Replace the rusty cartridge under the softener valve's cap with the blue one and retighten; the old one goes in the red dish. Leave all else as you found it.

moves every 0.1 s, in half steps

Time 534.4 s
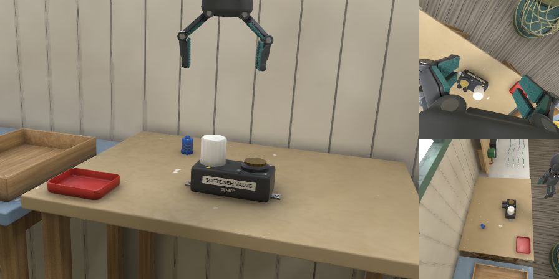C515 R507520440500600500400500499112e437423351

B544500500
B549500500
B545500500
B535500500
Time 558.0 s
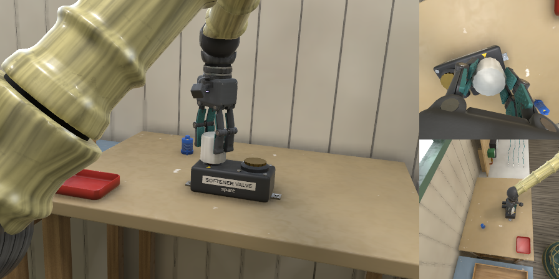C515 R506568495500600499429500570055e519455389

R502494499500388500500e575560483
R502494499501390502500
R502494499501388502500e565560485
R502494499501388502500
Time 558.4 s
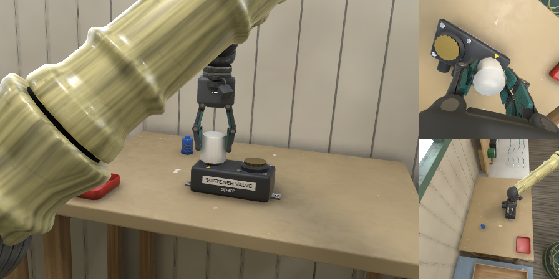C515 R506568495500600499400500494055e533467386

R502494499501390502500e552558492
R502492499500390500500
R502492499500394500500e540550495
R502492499500398500500e541556497
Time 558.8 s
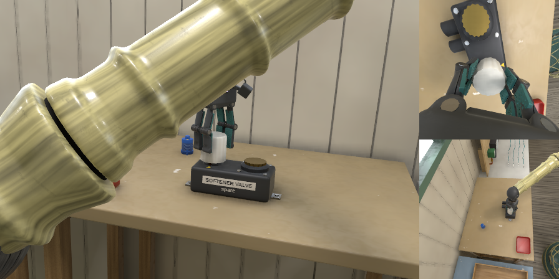C515 R506568495500600499435500424055e542478385

R502492499500400500500e539558498
R502492499500398500500e532548498
R502492499500396500500e532554501
R501492497500394500500e540576502
